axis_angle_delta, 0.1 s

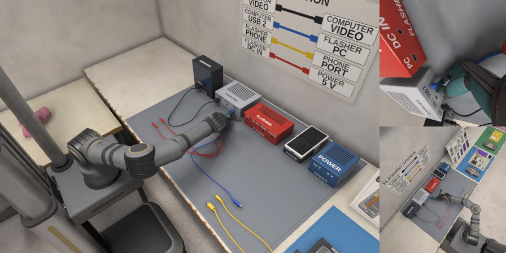R 631 -97 34, 86 51 -4, -8 6 -99, 0, tips 11 31 104, 14 45 106, 6 37 54. Base. Camera 73 -718 796, 35 62 -70, 81 -57 -11

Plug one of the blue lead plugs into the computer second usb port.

position: 0.8 0.0 0.2; rotation: 0.09 -0.87 -0.48 0.3; thumb: 0.5 3.1 -1.6; index: 0.7 -3.3 -2.0; middle: 0.0 0.0 -0.1
base: 0.0 0.0 0.0
